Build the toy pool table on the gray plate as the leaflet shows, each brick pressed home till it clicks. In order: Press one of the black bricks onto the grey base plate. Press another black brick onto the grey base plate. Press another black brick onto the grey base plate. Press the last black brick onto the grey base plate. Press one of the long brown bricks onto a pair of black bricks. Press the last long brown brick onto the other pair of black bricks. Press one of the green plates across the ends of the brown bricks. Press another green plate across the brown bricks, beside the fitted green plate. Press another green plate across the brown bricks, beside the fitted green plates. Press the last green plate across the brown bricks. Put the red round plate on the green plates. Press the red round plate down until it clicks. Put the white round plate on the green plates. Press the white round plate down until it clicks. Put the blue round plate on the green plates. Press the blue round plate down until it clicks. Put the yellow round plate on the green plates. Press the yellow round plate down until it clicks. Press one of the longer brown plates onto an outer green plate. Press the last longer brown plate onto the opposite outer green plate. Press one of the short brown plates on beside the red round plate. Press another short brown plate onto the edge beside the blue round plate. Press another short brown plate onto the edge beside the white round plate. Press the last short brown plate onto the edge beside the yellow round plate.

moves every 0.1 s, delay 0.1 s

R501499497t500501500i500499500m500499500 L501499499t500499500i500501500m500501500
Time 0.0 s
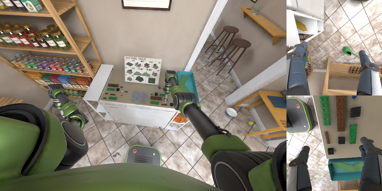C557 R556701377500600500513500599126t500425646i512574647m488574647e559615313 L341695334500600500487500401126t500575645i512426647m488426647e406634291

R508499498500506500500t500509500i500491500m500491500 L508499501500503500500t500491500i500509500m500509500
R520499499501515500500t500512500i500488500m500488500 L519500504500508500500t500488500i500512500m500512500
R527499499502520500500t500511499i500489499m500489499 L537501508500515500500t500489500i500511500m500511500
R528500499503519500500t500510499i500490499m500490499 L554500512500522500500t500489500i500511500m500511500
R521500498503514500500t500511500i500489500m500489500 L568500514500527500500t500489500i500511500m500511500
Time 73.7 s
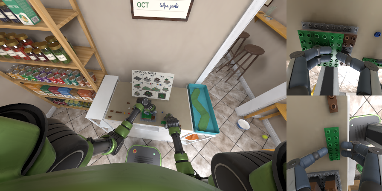C557 R557730317500600500484500401028t500477629i512522631m488522631e559654216 L518719338500600500599500490013t500515627i512484630m488484630e457654265

Rt500505500i500495500m500495500 L500479499t500501500i500499500m500498500
Rt500505500i500495500m500495500 L500475499t500496499i500502499m500502499
Rt500505500i500495500m500495500 L499476499m500503499
Rt500505500i500495500m500495500 L499483499t500497499i500502499m500503499
Rt500502499i500498499m500498499 L499491499
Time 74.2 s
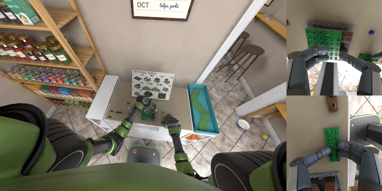C557 R557731317500600500484500401015t500484630i512516631m488516631e559654216 L518712338500600500599500490021t500519630i512481632m488481631e457654265

Rt500506496i500495497m500495497
Rt500510493i500493495m500492495
Rt500511493i500492495
Rm500491495 L500499499
Rt500511493
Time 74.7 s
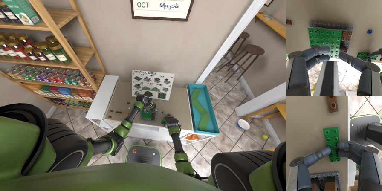C557 R557731317500600500484500401015t500484630i512515631m488516631e559654216 L517710338500600500599500490018t500518630i512482631m488483631e457654265

R499498499t500508496i500494497m500493497 L498499499500499500500
R498489500500502499500 L489497500500494500500
R495478501500506499500t500508495 L477495502500486500500
R488471505500515500500 L460496503500476500500
R480470510500526500500 L446498504500467500500
R471473517500538500500 L434502506501459500500
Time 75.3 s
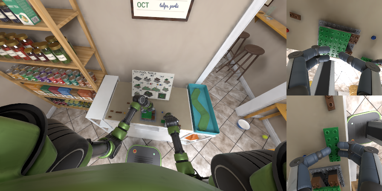C557 R555724318500600500474500403015t500484630i512515631m488515631e559654216 L509708338500600500600500508018t500518630i512482631m488483631e454655261

R464477522500548500500 L428506507501455500500
R459482525500556500500t500509495i500493497m500492496 L425512507500453500500
R457487527501560500500t500510494i500492496 L426518507500454501500
R457491526501560499500t500511493m500491495 L433524506500458501500
R459495524500556499500 L442529504501464501500
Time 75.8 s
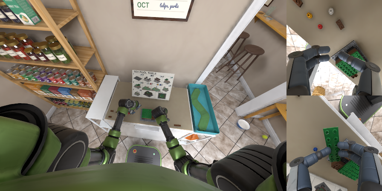C557 R540717328499600500416499445015t500484630i512515631m488515631e558656235 L480713342501600499575500566018t500518630i512482631m488483631e448656247

R465498520500549499500 L457531503501473501500
R471501516500541500500 L471531501501482501500
R479505511500530500500 L485527500
R487507508500521500500 L493521499500496501500
R493508504t500508496i500494497m500493497 L498512499
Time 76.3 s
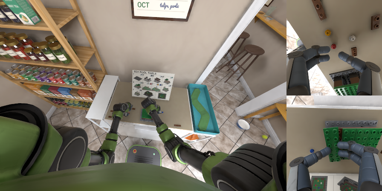C557 R527717335501600501400501505015t500484629i512515631m488516631e548653258 L465725343501600500550500586018t500518630i512482631m488483631e448656242

R497507501
R499505499 L501501499
R500503499
R500503499500500501500t500510495i500493497m500493496
Rt500510494m500492495
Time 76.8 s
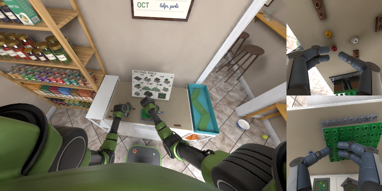C557 R525719337501600501401501512015t500484630i512515631m488515631e545651262 L464727343500600500550500587018t500518630i512482631m488483631e448656243

Rt500511493i500492496m500491495
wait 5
L501500500
hold
hold
hold
R501500499 L500499499
R501498500
R501499500
R501500500t500510495i500493497m500492496
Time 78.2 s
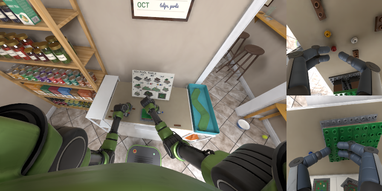C557 R525719337500600500401500512015t500483629i512515630m488515631e546652262 L465727343500600500550500587018t500518630i512482631m488483631e448656243

R501503499t500509496i500495498m500494497
R501504498
Rt500510495i500494497m500493496
Rt500511495i500493497m500492496
Rt500511494i500492497m500491496
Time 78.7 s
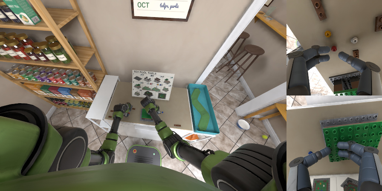C557 R526719337500600501401500512015t500484629i512515630m488515631e546651262 L465727343500600500550500587018t500518630i512482631m488483631e448656243

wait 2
R500502498t500506497i500496498m500495498
R500501498t500500501i500499500m500499500
R500500498t500498500i500502500m500502500
R501499498t500497500i500503500m500503500
R501497498t500497500
R501494499i500502500m500502500
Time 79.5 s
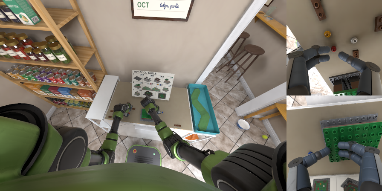C557 R526719336500600500401500512018t500482629i512517630m488517631e546651261 L465727343500600500550500587018t500518630i512482631m488483631e448656243

R500494499
Ri500501500m500501500
hold
Rt500504500i500496500m500496500
R501499500t500505500i500495500m500495500
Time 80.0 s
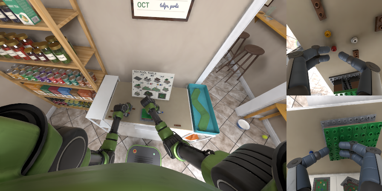C557 R526718336500600500401500512021t500480629i512518630m488519631e546652261 L465727343500600500550500587018t500518630i512482631m488483631e448656243

Ri500495500m500495500
Rt500505500i500495500m500495500
Rt500502499i500498499m500498499
Rt500502500i500498500m500498500
R500500499t500503499i500498499m500497499
R500503499t500501501i500499501m500499501
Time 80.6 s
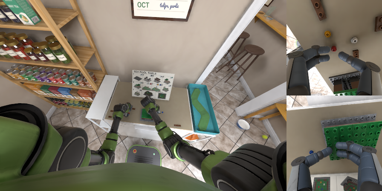C557 R526718337500600500401500512007t500487629i512512630m488512630e546652261 L465727343500600500550500587018t500518630i512482631m488483631e448656243

R500507499t500502499i500498499m500498499
R501511499t500499501i500500501m500500501
R501514498
R501518498i500501501m500501501
R501521498499500500500t500497503
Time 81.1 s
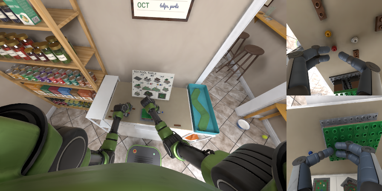C557 R526720338500600501401500512003t500490627i512510630m488510630e546651262 L465727343500600500550500587018t500518630i512482631m488483631e448656244

R501519498t500497504
Rt500496504i500502502m500502502
Rt500497503i500502503m500501503
Rt500499502i500501503m500500503
Rt500499502m500500503
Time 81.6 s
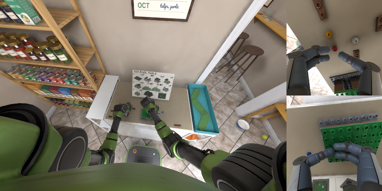C557 R525721338500600501401500512000t500492625i512507625m488507626e546651264 L465727344500600500550500587018t500518630i512482631m488483631e449656245

R505515497i500501504
R505511497t500498502i500502504m500502504 L501502501
R505503497t500494503i500506505m500506505 L501507501
R505499497t500490504i500509505m500509505 L501511502
R505498497t500489504i500510505m500510505 L501513501
R503497498t500489505i500510505m500510505 L501511500
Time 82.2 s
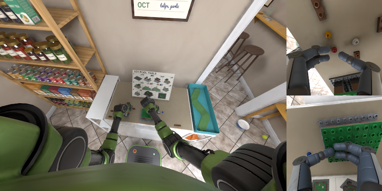C557 R525720337500600501401500512001t500491625i512509627m488509627e546651263 L465729343500600500550500587018t500518630i512482631m488483631e448656244

R502494497t500489506i500508504m500508504 L500509498
R501488497t500491505i500506503m500507503 L500506498t500495500i500505500m500505500
R501482498t500495503i500502501m500501500
R501476499t500501499i500498499m500498499 Lt500495500i500505500m500505500
R501475499t500503499 Lt500495500i500505500m500505500
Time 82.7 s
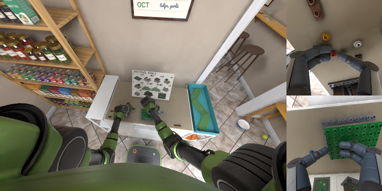C557 R526717337500600500401500512025t500478631i512520632m488520632e546652261 L464733343500600500550500587012t500515629i512486631m488486631e448656245

R500479499t500503498 Lt500495500i500505500m500505500
R500487499t500502499 Lt500501500i500505500m500500499
Lt500501500i500506500m500500499
Lt500497499i500501499m500503499
Lt500496499m500503499
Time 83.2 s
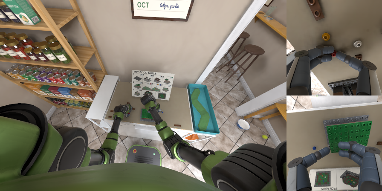C557 R526709337500600500401500512019t500481630i512517631m488517631e546652261 L464733343500600500550500587006t500513630i512492631m488488631e448656245

hold
Li500501499
hold
R505497498 L501495498
R514493497 L503485498500501500500
R529490496 L512473498500507500500
R545491495 L527464498501516500500m500503498
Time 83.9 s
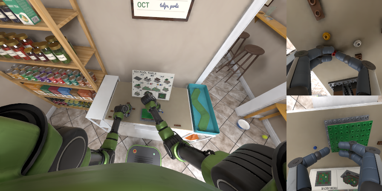C557 R527708336500600500401500512019t500482630i512517631m488517631e547652260 L465731343500600500550500587003t500511629i512491631m488489631e448656244

R558493494 L544463497501526500500
R566497494 L560468495500535500500
R565499494 L569475495500541500500
R559502494 L574482494500544500500
R547505495 L574488495500544499500
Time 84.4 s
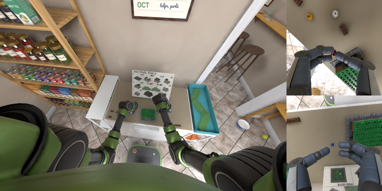C557 R550706335499600500401499512019t500482630i512517631m488517631e554654253 L483718342499600500578500562003t500510629i512491631m488489631e448656248

R535508496 L572493494499543499500
R522507497 L565497495499539499500
L557500495499534499500
R504501498 L544503496500527499500
R501500499 L531506496500519499500
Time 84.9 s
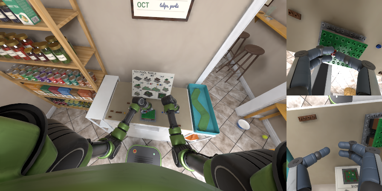C557 R564709333500600500401500512019t500482630i512517631m488517631e556655250 L511715340499600500600501508003t500510629i512491631m488489631e454655262

L518508497500512499500
L509508498
L503507499
hold
Li500500501m500504498
